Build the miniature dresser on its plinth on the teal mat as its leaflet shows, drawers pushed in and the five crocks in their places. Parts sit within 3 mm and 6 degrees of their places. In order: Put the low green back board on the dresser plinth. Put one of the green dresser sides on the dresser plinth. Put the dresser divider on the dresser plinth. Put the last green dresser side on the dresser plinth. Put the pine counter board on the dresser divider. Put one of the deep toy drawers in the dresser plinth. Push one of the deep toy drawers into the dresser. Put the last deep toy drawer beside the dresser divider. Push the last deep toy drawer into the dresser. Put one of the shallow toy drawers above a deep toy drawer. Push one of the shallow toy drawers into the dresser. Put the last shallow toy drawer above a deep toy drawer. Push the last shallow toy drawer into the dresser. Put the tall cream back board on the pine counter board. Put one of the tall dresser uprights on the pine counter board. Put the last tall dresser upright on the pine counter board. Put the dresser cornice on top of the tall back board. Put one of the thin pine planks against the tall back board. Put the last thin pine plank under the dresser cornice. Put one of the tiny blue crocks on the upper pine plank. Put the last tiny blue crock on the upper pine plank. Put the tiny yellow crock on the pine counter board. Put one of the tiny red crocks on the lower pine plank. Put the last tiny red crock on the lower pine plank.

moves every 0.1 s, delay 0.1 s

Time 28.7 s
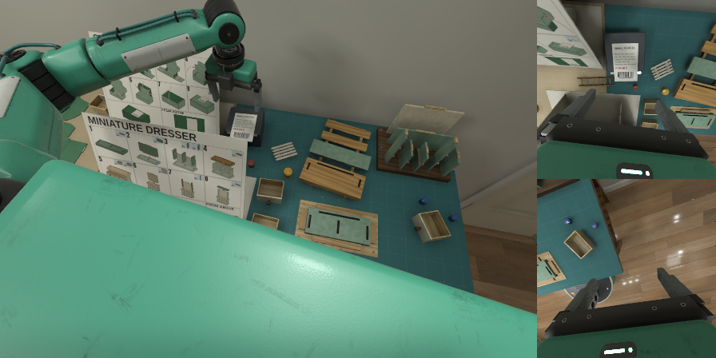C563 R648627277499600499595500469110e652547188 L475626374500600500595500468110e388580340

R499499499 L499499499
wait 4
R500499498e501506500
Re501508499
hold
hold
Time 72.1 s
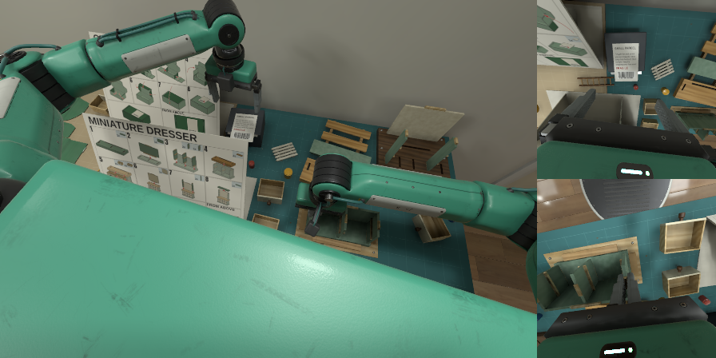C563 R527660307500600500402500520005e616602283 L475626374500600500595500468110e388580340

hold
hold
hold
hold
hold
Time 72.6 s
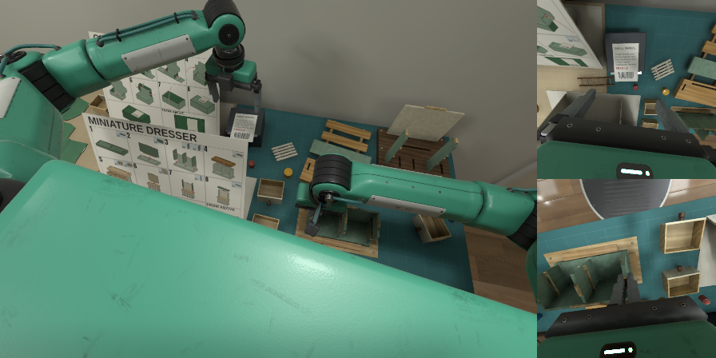C563 R526660307500600500402500520005e616602283 L475626373500600500595500468110e388580339

R501500499500500500540
R501500499500500500540
R501499499500500500540
R500499499500500500540
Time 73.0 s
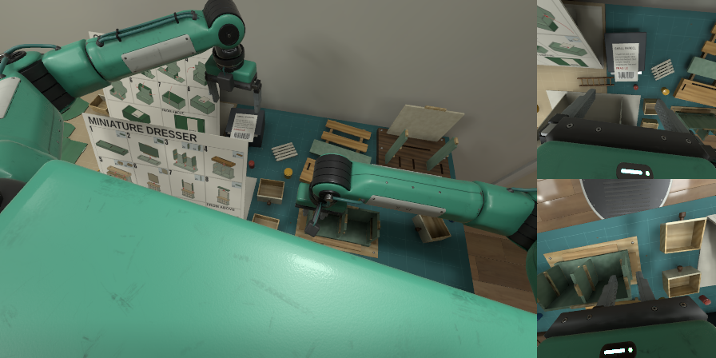C563 R527660307500600500402500520053e616602282 L475626373500600500595500468110e388580339

R500499499500500500540
R500499499500500500523
hold
hold
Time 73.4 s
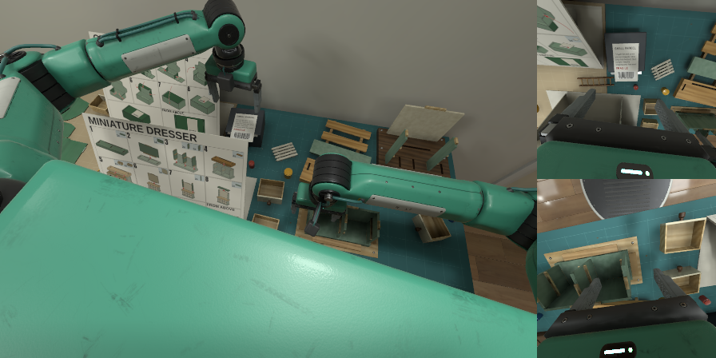C563 R526660307500600500402500520097e616602283 L475626373500600500595500468110e388580339

hold
R501489498
R501478499
R503475503501497500500
R506478508500494500500
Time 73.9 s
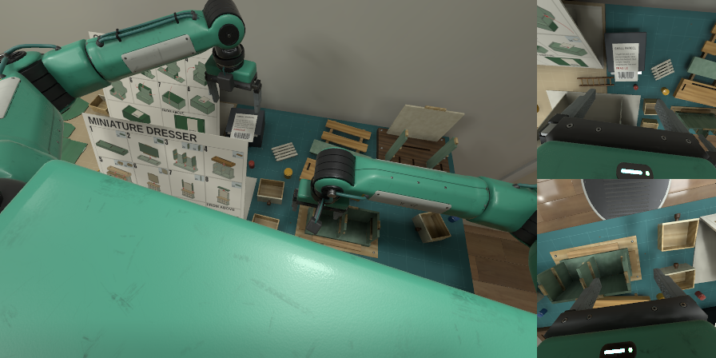C563 R527653307500600501402500518097e617599284 L475626373500600500595500468110e388580339

R511486518500486500500
R517495528500476500500
R520500532500468500500
R520502533500463500500
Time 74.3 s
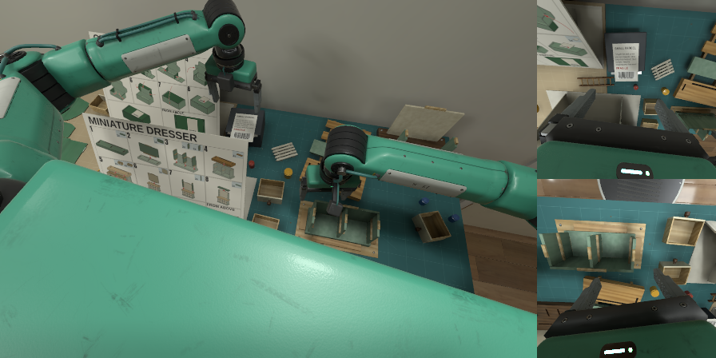C563 R533650318500600500401500484097e621590286 L475626373500600500595500468110e388580339

R520502532500461500500
R519503529500462500500
R516503525500464500500
R513503521501466500500
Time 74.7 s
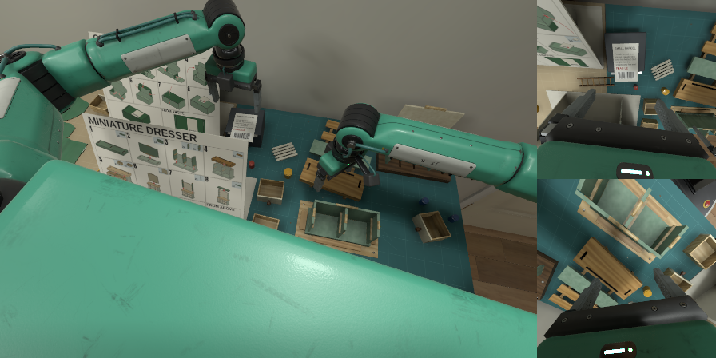C563 R541652332500600499426499433097e622583288 L475626373500600500595500468110e388580339

R510503516501474500500
R508503511500482500500
R508507512500486500500
R510512516501488500500
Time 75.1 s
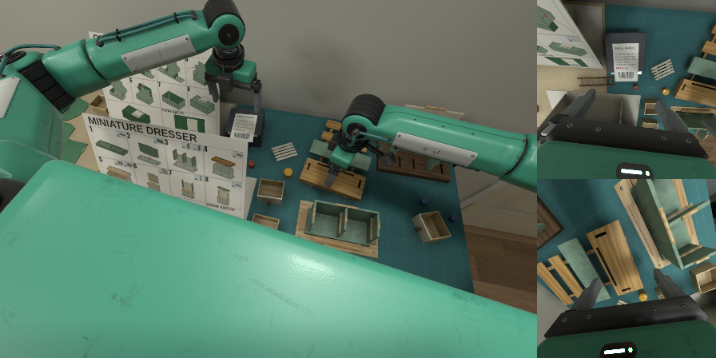C563 R545654339499600500451499413097e622581289 L475626373500600500595500468110e388580339

R508520512501489500500
R504527506500491500500
R502527502500495500500
R500522500
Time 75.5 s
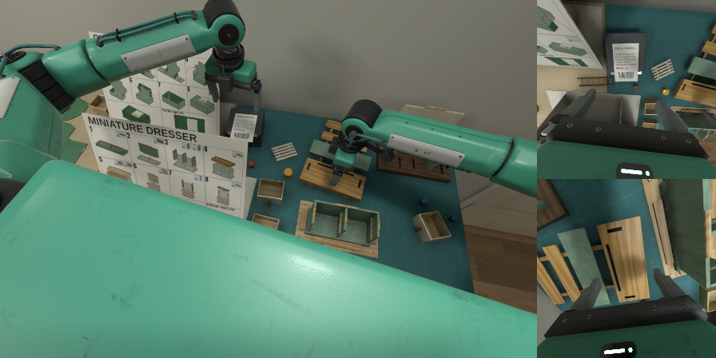C563 R547665343499600499463499407097e620585289 L475626373500600500595500468110e388580339

R500513498
hold
R501500499
hold
R500499499
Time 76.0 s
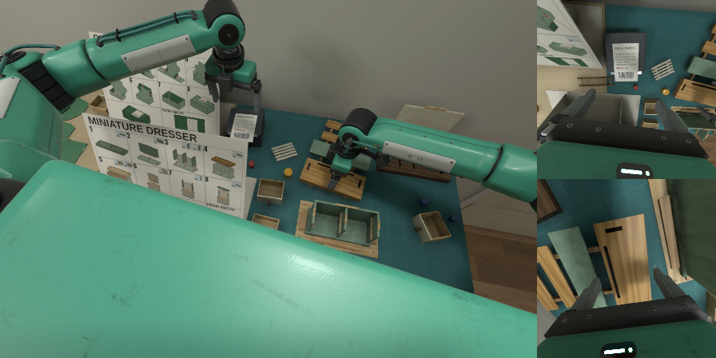C563 R547668343499600500463500407097e619587289 L475626373500600500595500468110e388580339

hold
R500502498
R499508497e497501502
R499514496501499499500
R500517498
